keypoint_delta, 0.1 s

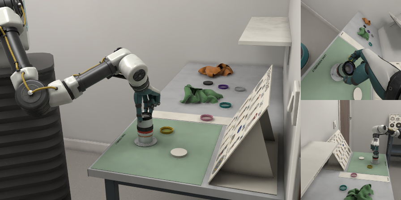R -38 493 1193, 0 100 -1, 36 1 93, 60, tips 15 10 124, 24 85 126, 6 84 125, -10 40 66, -22 40 59. Base. Camera 604, -1 34 94, 100 3 0

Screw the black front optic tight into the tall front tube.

R502499499534500494464499513t500500500i500500500m500500500r500500500l500500500 B500500500
